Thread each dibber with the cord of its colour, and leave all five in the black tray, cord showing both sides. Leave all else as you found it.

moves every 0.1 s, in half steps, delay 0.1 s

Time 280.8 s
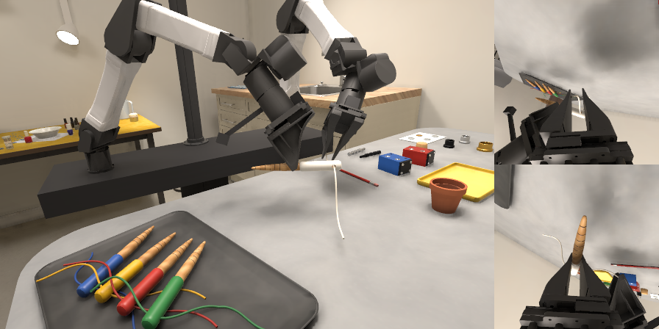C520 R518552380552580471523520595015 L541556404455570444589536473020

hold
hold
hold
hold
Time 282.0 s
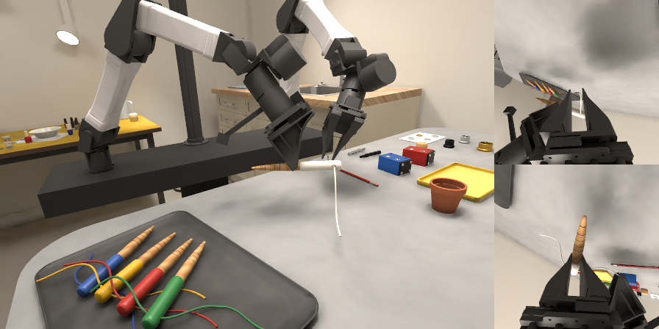C520 R518552380552580471523520595015 L541556404455570444589536473020

hold
L499496503
R495494496502504499500 L497492511
R491494489504510500500 L493484525
R485496481507522500500 L489472545
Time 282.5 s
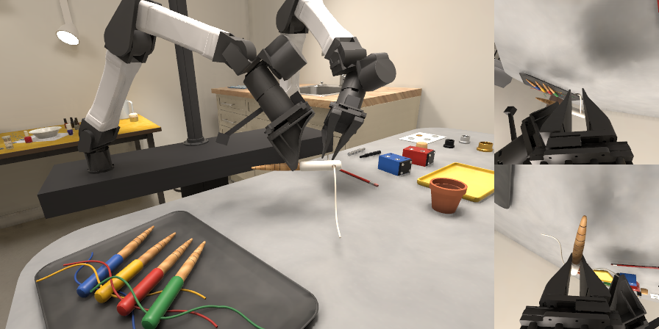C520 R517552379552580470523520595015 L541555405455569444589536473020

R478494474509530499500 L487464558
R471498466510538501500 L488466555
R467500463513540502500 L490476543
R467500463512542500500 L493486525
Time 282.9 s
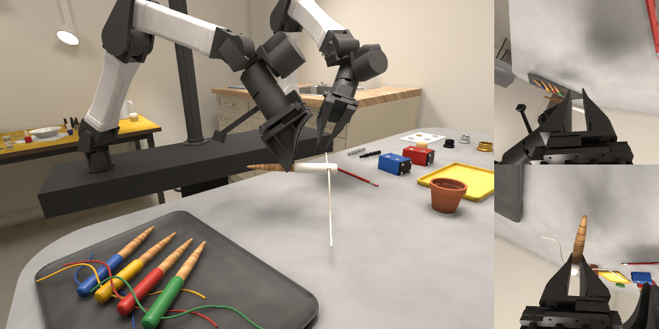C520 R514551375547582467539515591015 L539550414455569444589536473020

R468500465510542501500 L495494512501500502500
R467502463510544501500
R467500463509544499500
R466500464507542500500
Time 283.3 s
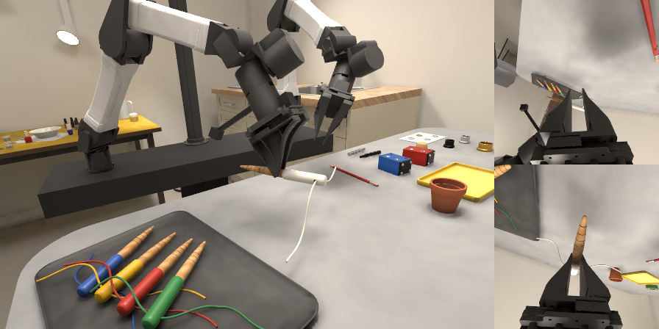C520 R508551368537585462561509578015 L539548417455570444589536473020

R466500464506542499500
R466500464506542499500
R467500463506544499500
R467498463506544499500
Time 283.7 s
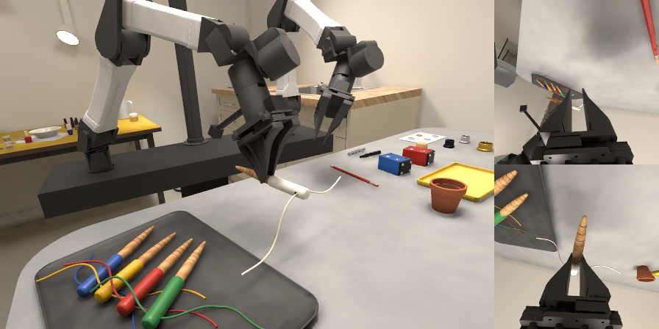C520 R502551362527586457580505560015 L539548417455570444589536473020

R467500463504544500500
R466500464503544498500
R466498464502544499500
R466498464502544499500
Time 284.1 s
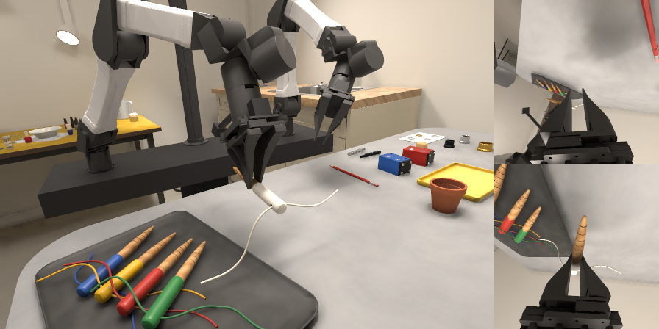C520 R496551356515588454593502536015 L539548417455570444589536473020

R467498463501542497500
R467498466501542497500
R467496466499544498500
R466496464499544498500
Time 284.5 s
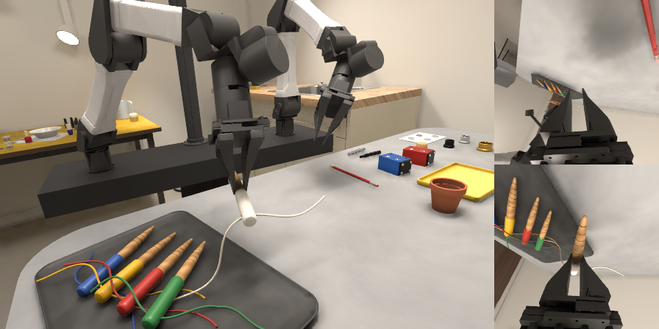C520 R490550349505588453600500510015 L539548417455570444589536473020

R466498464497544499500
R467498466496542498500
R469498470496540498500
R476500475497532499500
